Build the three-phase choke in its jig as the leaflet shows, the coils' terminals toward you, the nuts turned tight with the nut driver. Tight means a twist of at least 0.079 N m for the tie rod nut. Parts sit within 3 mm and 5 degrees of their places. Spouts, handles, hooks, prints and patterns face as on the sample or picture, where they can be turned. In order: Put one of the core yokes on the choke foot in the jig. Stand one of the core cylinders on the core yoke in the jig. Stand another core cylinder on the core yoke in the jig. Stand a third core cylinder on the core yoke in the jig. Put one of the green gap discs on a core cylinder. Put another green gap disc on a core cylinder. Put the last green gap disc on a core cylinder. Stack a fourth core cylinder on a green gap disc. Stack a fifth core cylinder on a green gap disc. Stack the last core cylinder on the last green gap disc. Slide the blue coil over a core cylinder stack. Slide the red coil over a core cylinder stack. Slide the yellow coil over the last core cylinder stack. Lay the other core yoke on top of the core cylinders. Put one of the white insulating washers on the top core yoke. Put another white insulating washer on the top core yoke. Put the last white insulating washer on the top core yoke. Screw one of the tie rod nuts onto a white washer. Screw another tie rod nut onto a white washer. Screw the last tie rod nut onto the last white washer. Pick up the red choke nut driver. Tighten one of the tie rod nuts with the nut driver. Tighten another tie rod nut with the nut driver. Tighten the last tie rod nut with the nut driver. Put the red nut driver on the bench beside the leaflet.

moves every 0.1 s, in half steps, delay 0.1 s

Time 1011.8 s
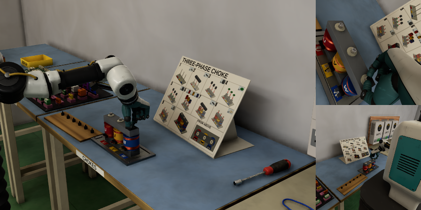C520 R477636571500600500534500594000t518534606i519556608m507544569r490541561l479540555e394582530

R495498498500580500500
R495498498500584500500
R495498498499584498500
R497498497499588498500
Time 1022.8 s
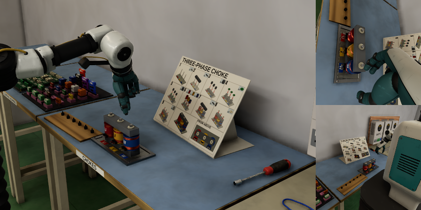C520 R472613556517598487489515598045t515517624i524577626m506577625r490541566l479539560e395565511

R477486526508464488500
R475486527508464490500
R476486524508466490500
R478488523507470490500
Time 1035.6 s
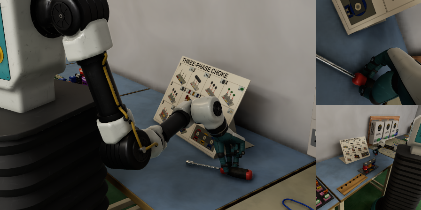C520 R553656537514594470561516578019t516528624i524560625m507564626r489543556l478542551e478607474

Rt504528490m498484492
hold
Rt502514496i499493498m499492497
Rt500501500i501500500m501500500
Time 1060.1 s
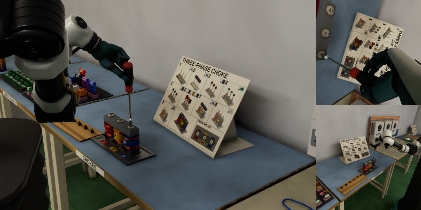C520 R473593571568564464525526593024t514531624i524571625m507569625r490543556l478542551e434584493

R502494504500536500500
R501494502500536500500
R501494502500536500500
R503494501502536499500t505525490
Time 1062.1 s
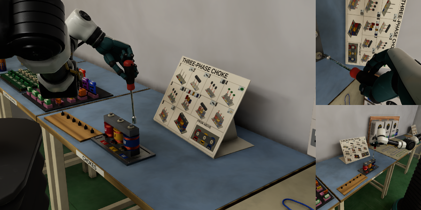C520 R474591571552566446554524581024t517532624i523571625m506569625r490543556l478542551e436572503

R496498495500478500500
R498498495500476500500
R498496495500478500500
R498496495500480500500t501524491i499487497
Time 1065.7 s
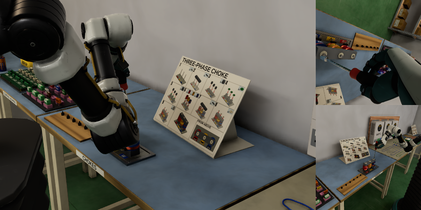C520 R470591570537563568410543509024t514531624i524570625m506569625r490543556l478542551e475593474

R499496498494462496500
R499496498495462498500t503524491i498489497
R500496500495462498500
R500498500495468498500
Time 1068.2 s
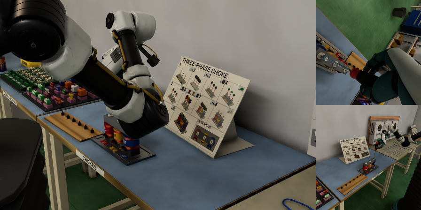C520 R469592570507567574413540472024t514531624i523571625m506569625r490543556l478542551e488585474

R499496498
R504496498
R507498497500502500500
R506498495503516501500
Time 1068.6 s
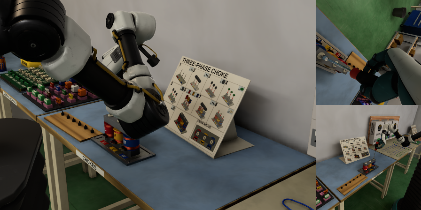C520 R469592570507567574413540472024t514531624i523571625m506569625r490543556l478542551e489584474

R502500495504530500500
R496500495506536499500
R492500497506538499500
R491500500508538499500
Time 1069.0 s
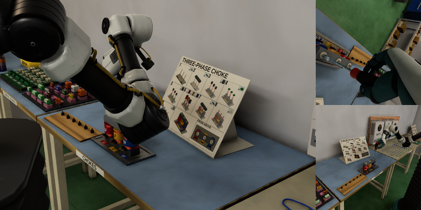C520 R471592569521564573409540492024t515531624i523571625m506569625r490543556l478542551e486589471

R491500500507538497500
R491500500505538498500
R493498499506538499500
R501496497507532506500
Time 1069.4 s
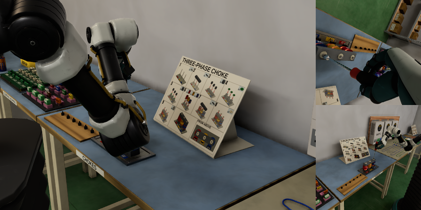C520 R470593569539562569410540515024t515531624i523571625m506569625r490543556l478542551e476595470

R510494498505526511500
R515492500504524514500t505526490m500486495
R517492499504524514500
R514494498504524514500
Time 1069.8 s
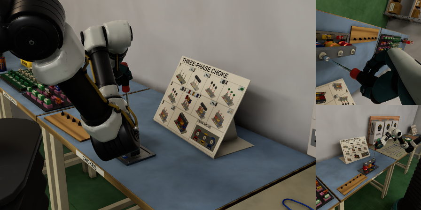C520 R472593569548563561412533534024t513530624i523569624m506569625r490543556l478542551e473596469

R513494499504522514500
R508494499501516508500
hold
Rt507527490i498491498m499487496
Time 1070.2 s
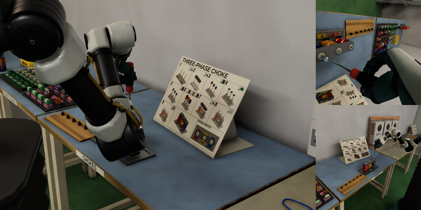C520 R475593569549567556415524546024t513530624i523569624m507569624r490543556l478542551e476596468

hold
R497494497502504499500
R494496501502518499500
R493498503499532498500
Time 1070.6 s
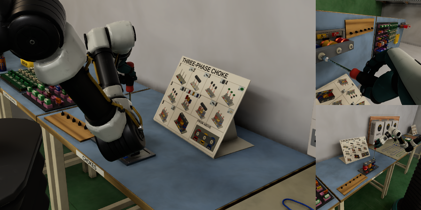C520 R475593569550567555415524547024t513530624i523569624m507569625r490543556l478542551e475596468

R491498504499540498500
R491498504499540498500
R494496501499526498500t508528489
hold
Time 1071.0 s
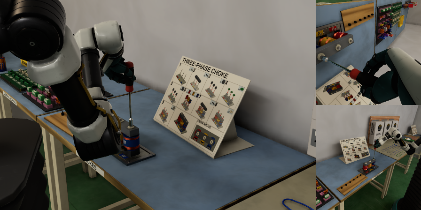C520 R474593570563567540430525567024t512529624i523569624m507569625r490543556l478542551e458599474

hold
R499496498502514499500t510528489
R496496502503524501500
R495496502501530502500
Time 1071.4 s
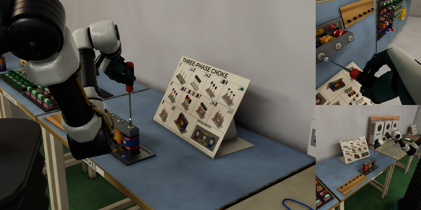C520 R475593570564567538433525570024t513529624i523569624m507569624r490543556l478542551e457599474

R494496501500528500500
R496496500502518499500
Rt511529488
R500496496500504500500
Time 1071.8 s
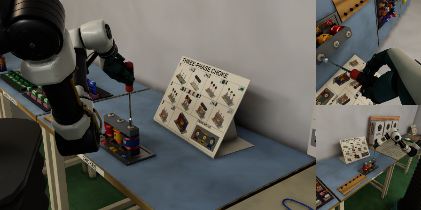C520 R474593570569567527445524580024t512529624i523568624m507569624r490543556l478542551e450598476

hold
hold
R499496498500492500500
R500494496500480500500
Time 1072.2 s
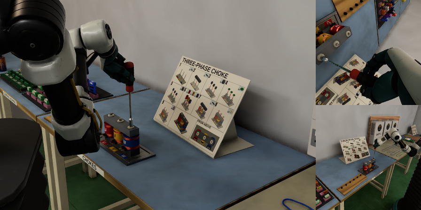C520 R474593570569567527445524580024t513529624i523568624m507569624r490543556l478542551e450598476

R504492494500472500500t512529488
R502492495502470499500
R500492496502470499500
R498490495501472502500t507527489
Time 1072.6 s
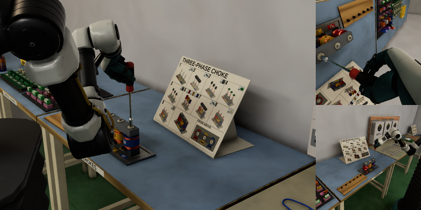C520 R475592570563567539431524568024t516531624i523570625m507569625r490543556l478542551e459598474

R498490496501476502500
R498490496501478502500
R498492496501478502500t504525490i498488497m499486494
R499492494501478502500
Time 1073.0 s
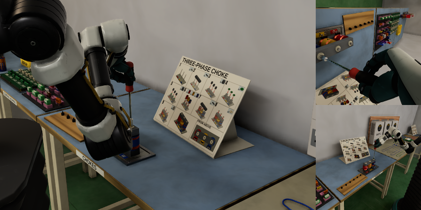C520 R475592570553567551419524553023t519532623i523571625m507569626r490543556l478542551e472596471

R500496496501478502500t502524491
R503496497501478502500
R503498497500478500500t498524491m500487495
R501498497500478500500
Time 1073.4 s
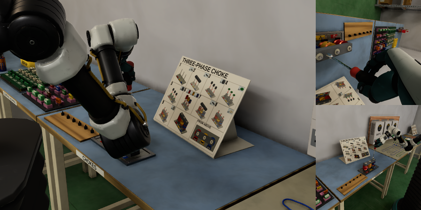C520 R475591570545567559412524541023t521532624i522571625m506568625r490543556l478542551e480594468

R498496496500486500500
hold
Rt498524490i500488497
R497496499
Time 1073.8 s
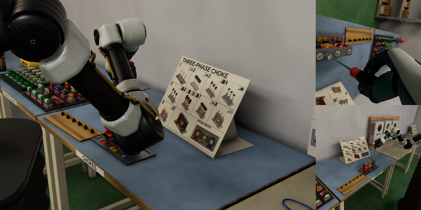C520 R475591569539567563408524531023t520532624i522571625m506569625r490543556l478542551e486591467

R497496499
R491488495500496500500
R482482489499492498500
R463480477499486494500
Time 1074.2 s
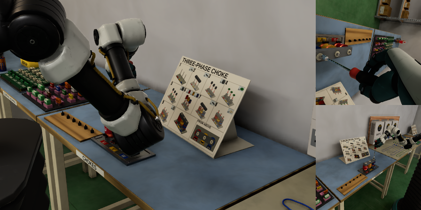C520 R475591569538567563408524530023t517532624i523571625m507570626r490543556l478542551e486591467

R445486470499480492500t499523491m499485494
R436494465499476492500
R438500465498478495500
R452506471498482495500
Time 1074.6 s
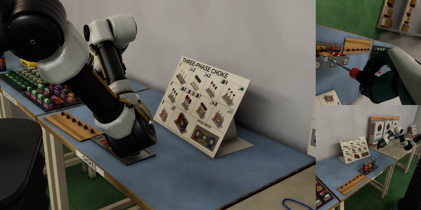C520 R465588564533566567406528518023t516532623i523571625m506570626r490543556l478542551e481594467

R467506480498486496500
R482504490499492498500
hold
hold
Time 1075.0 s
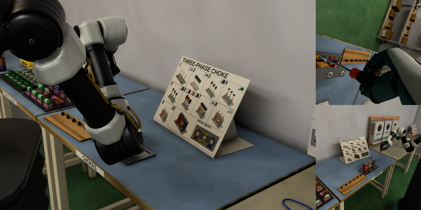C520 R457590560528566570405531508023t516532623i523571625m506570626r490543556l478542551e475597466

hold
B501500500
B506503500
R497496499500498500500 B517508501
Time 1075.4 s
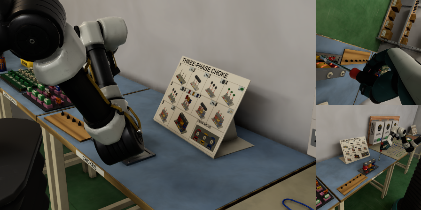C520 R457590560527566570405531508023t516532623i523571625m506570626r490543556l478542551e475597466

B528513501
B535516501
Rt499523491 B537518501
B535516502
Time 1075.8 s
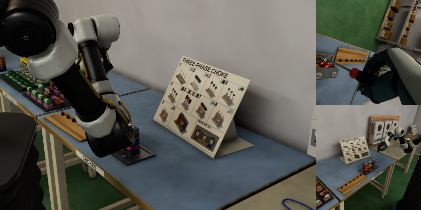C520 R450590572526566570405531506023t516532623i523571625m506570626r490543556l478542551e468597477

B528513501
B517508501
hold
hold
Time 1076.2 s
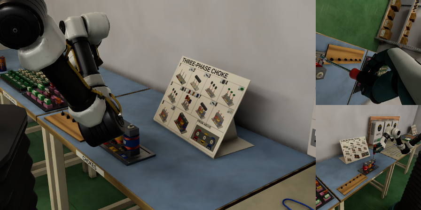C520 R443590582526566570405531506023t515532623i523570625m506570626r490543556l478542551e464596487

hold
hold
hold
hold
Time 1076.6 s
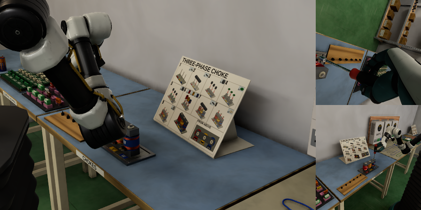C520 R444590581526566570405531506023t515532623i523570625m506570626r490543556l478542551e462597488

hold
hold
hold
hold
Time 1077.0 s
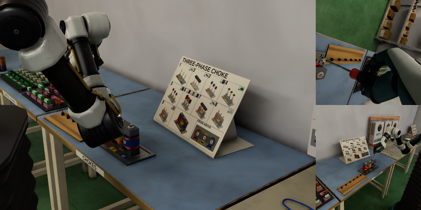C520 R443590581526566570405531506023t515532623i523570625m506570626r490543556l478542551e462597488

R502494504500488496500
R505492511500476491500
R509490520500470491500
R511490524500468491500
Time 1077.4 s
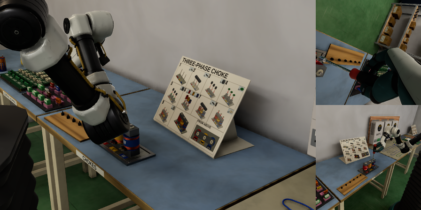C520 R445590583521565573406535496023t514532623i523570625m506570626r490543556l478542551e465595489

R513494525499466489500
R513496525501464488500
R513498525504466489500
R513498523504466489500m500483493
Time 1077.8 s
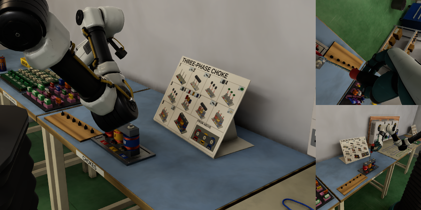C520 R448589589505563577414543471023t514532623i523570625m506570626r490543556l478542551e471588496

R510502517502470490500
R506502513503474492500
R503500507
hold
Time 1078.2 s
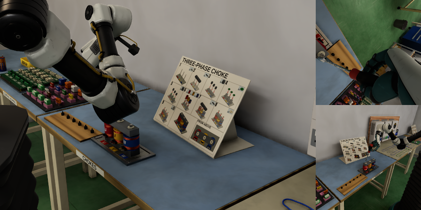C520 R449590593495562578423547457023t514532623i523570625m507570626r490543556l478542551e471586499

R498494496500500500500
hold
hold
R499500507494502507500
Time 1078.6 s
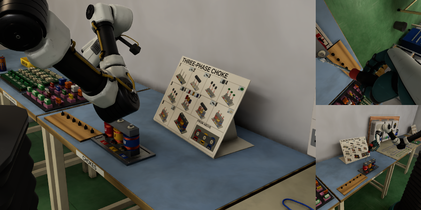C520 R449590593494562578423547457023t514532623i523570625m507570626r490543556l478542551e471585500

R502502514490502516500
R503502516490502518500
R502502510492502512500
R499500503494500507500t502523491
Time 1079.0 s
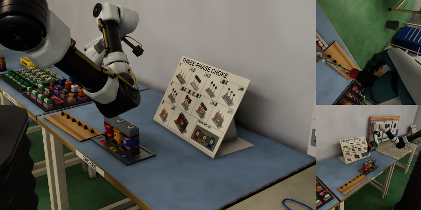C520 R450591596489566575419537456023t514532623i523570625m507570626r490543556l478542551e471583502

hold
R498496496500500500500
hold
hold
R497500499
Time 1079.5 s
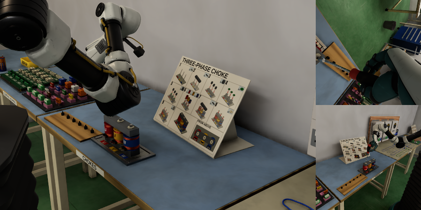C520 R450592596488567573418535455023t515532623i523570625m507570626r490543556l478542551e471582503

R497504499
hold
hold
R505498498
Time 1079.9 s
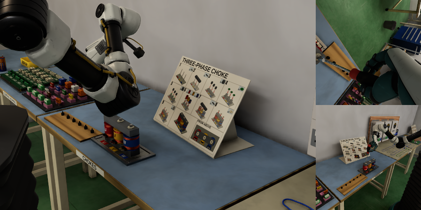C520 R450592596488567573418535455023t515532623i523570625m507570626r490543556l478542551e471582503

R510498498501504497500
R508500499504516498500
R501502497504530500500
R498502495504536500500
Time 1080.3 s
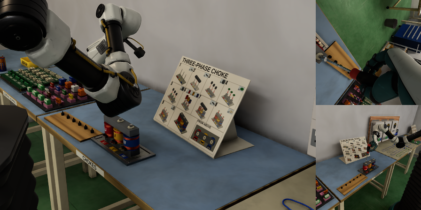C520 R451592596492566575416536459023t515531624i523570625m507569625r490543556l478542551e472583501

R494502496506538499500
R495502498509540500500t502524491i499491498m499485494
R493504499507540501500
R493504499506540499500
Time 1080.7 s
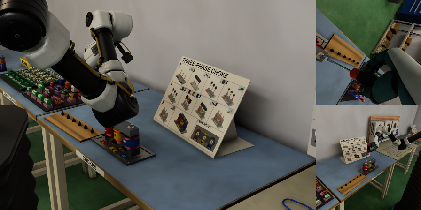C520 R451592596514562577407536488023t515531624i523570624m506569625r490543556l478542551e468590495

R493504499506538499500
R493502499506538499500
R493504499506536499500
R495502498504524500500
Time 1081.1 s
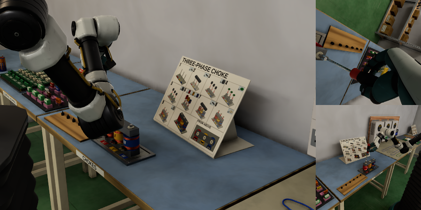C520 R451592596531559574407535511023t515531624i523570624m506569625r490543556l478542551e460595494

R497502499502510499500
hold
hold
R497502497502516499500
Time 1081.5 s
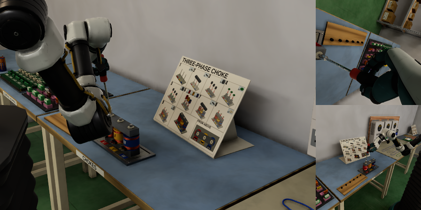C520 R451592595539558572409535521023t515531624i523570624m506569625r490543556l478542551e455597493

R493504494504532500500
R489504496504538500500
R490504498506540499500
R494504501506540499500
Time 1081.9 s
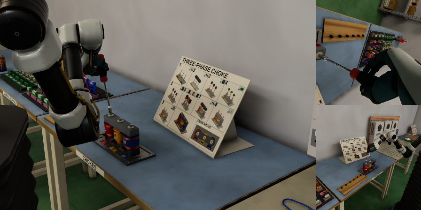C520 R450592595550556566414533538023t515531624i523570624m506569625r490543556l478542551e445600493

R495504502506540499500
R495504502504540500500
R494504501504536500500
R496504500504522500500
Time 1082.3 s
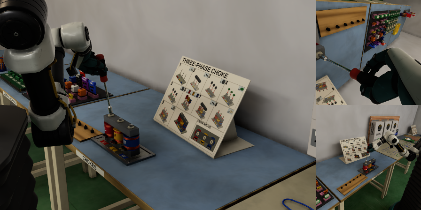C520 R450592595567554552427530562023t514531624i523570624m506569625r490543556l478542551e430601493

R497502499502510499500
hold
hold
R498504501502516499500
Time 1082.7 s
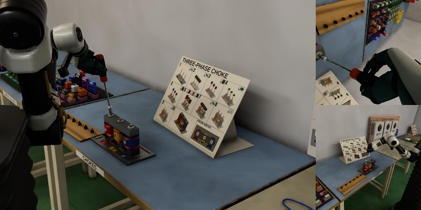C520 R450592595571553546434529569023t514531624i523570624m506569625r490543556l478542551e425600493

R495504504504530500500
R491504504504538500500
R493504503504538500500
R495504504504538500500
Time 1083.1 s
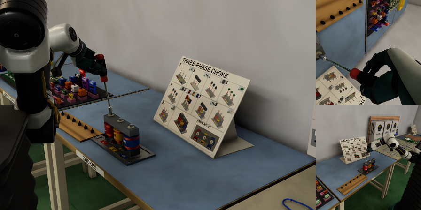C520 R450593595578552535447526580023t514531624i523570624m506569625r490543556l478542551e419599495

R497502503507538501500
R497502503507540501500
R495502504506536499500
R497500503504524498500
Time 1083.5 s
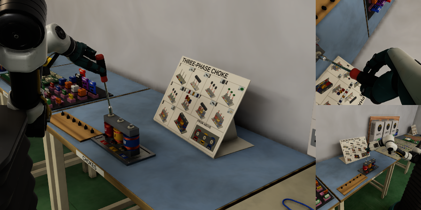C520 R449593595585552512474522594023t514531624i523570624m506569625r490543556l478542551e413595499

R496498500
hold
hold
R506496499501508506500
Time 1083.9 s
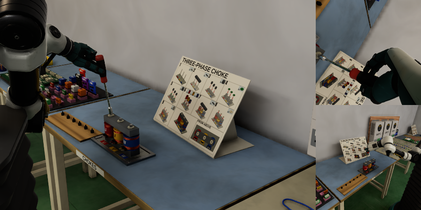C520 R449593595585552506480521596023t514531624i523570624m506569625r490543556l478542551e413594500

R513494505501518513500
R519494509500522515500
R519494509500524515500
R517494508500524515500
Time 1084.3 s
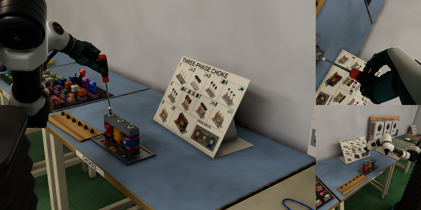C520 R452593596581559497490519598023t514531624i523570624m506569625r490543556l478542551e416591506

R516494506500522513500
R510496502500512509500
R504496498500504504500
hold
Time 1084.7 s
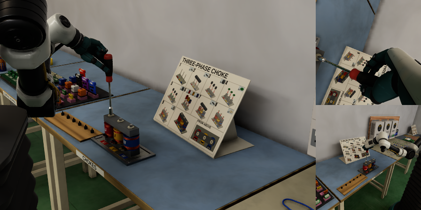C520 R455593597575565487501519598023t514531623i523569624m506569625r490543556l478542551e419588510

hold
R498498501501516497500
R497498503501532497500t504524491m500484493
R496498506500540500500
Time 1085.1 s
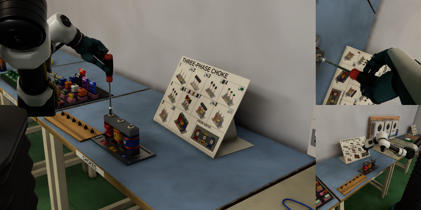C520 R455593597574566484504519598023t514531623i523569624m506569625r490543556l478542551e419587511

R498498505500540500500
R500498504499540498500
R501498502499540498500
R501498502502540499500
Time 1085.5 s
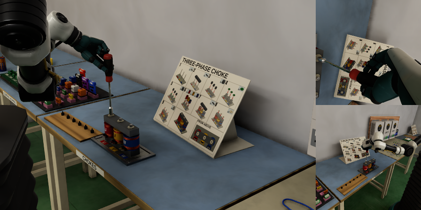C520 R454593598566565463532519593023t514531624i523569624m507569625r490543556l478542551e418578519

R502498504502540499500
R500498504500540500500t505524491
R502498504499538498500
R500498500499524498500
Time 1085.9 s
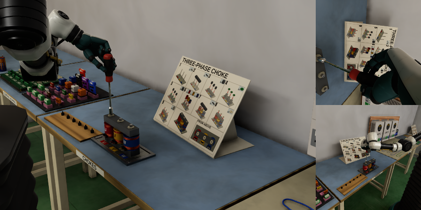C520 R454593599553565446557519580023t514531624i523569624m507569625r490543556l478542551e418566527

hold
hold
hold
R499492494502492499500
